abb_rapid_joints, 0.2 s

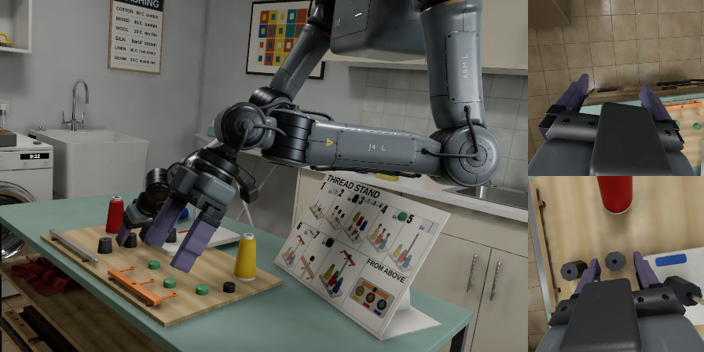R joints 23 2 -34 35 28 -46 62, 539 -269 837, 34 -43 -84, -79 -61 0, 61. L joints -17 11 -1 114 11 -71 18, 427 333 1037, 44 18 -88, 39 -92 0, 94. Torso joints 691. Base. Camera 419 979 1280, -18 -97 -19, -98 16 10
T_ROB_R: MoveAbsJ [22.8,1.7,-33.7,35.2,27.8,-46.0,62.4], vmax, fine, tool0;
T_ROB_R: g_MoveTo 61.5;
T_ROB_L: MoveAbsJ [-16.6,10.6,-1.0,114.0,11.1,-71.3,17.9], vmax, fine, tool0;
T_ROB_L: g_MoveTo 94.0;
Set_torso [691.4];
Set_base [0.0,0.0,0.0];

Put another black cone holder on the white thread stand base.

T_ROB_R: g_MoveTo 21.5;
